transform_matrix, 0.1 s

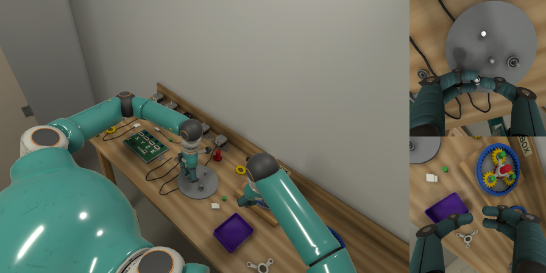R 463 -251 144, 33 -1 -94, 79 -55 28, 14, tips 0 -16 129, 12 15 130, -12 15 130. L 445 27 25, 0 0 -100, -43 -90 0, 3, tips 0 12 127, 12 -8 129, -12 -9 129. Base. Camera 11 -365 782, 58 45 -68, 67 -73 9
right matrix: 0.522 0.785 0.333 0.463 0.835 -0.551 -0.011 -0.251 0.175 0.283 -0.943 0.144; gripper: 0.014; thumb: 0.000 -0.016 0.129; index: 0.012 0.015 0.130; middle: -0.012 0.015 0.130
left matrix: 0.904 -0.427 0.004 0.445 -0.427 -0.904 0.002 0.027 0.002 -0.004 -1.000 0.025; gripper: 0.003; thumb: 0.000 0.012 0.127; index: 0.012 -0.008 0.129; middle: -0.012 -0.009 0.129
base: 0.000 0.000 0.000

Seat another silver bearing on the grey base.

right matrix: 0.523 0.785 0.332 0.463 0.835 -0.551 -0.011 -0.251 0.174 0.282 -0.943 0.143
left matrix: 0.904 -0.428 -0.001 0.444 -0.428 -0.904 0.005 0.028 -0.003 -0.004 -1.000 0.010; gripper: 0.005; thumb: 0.000 0.013 0.129; index: 0.012 -0.009 0.131; middle: -0.012 -0.010 0.130
